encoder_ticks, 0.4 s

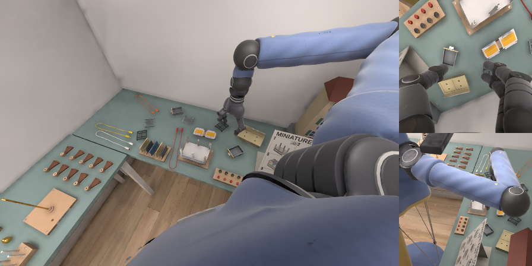R joints 110 75 -116 139 -83 -1 146, 466 -423 194, 0 0 -100, 99 11 0, 76, tips 0 -50 177, 15 48 178, -15 48 178. Torso joints 765. Base. Camera 119 -53 772, 53 -29 -80, -49 -87 -1
3305,2906,731,3634,1108,2031,3711,76,0,-50,177,15,48,178,-15,48,178,765,0,0,2048

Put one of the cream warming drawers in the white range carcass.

3303,2913,729,3629,1110,2028,3704,76,0,-50,177,15,48,178,-15,48,178,765,9,33,2001
